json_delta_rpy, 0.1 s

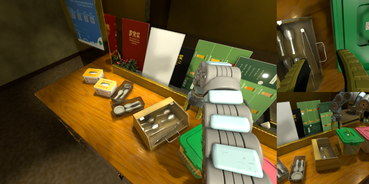R 756 40 274, -2 -7 -100, -31 -95 8, 53. Head 36 45. Camera 286 48 806, 57 42 -71, 59 -81 0

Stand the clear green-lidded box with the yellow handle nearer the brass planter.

{"arm": {"position": {"x": -3.6, "y": -22.3, "z": -2.3}, "rotation": {"roll": -0.2, "pitch": 0.4, "yaw": -0.9}, "grip": 0.56}}
